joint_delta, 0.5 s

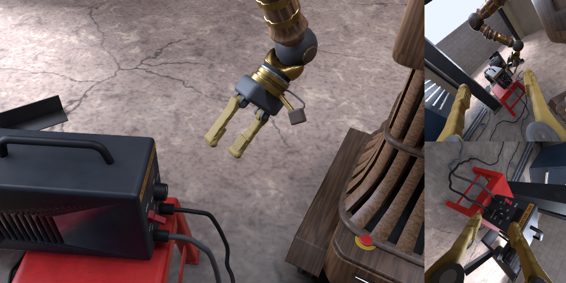R joints 103 20 -4 132 2 76 -79, 351 -367 486, 65 -28 -71, 57 -43 70, 53. L joints 121 39 20 121 59 -53 -8, 361 74 718, 0 -100 -7, -91 3 -41, 100. Torso joints 102. Camera 818 -118 1000, -62 -37 -69, -51 86 -1

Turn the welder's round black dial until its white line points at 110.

R415350521362758467341496 L503500500501500500502500 T498
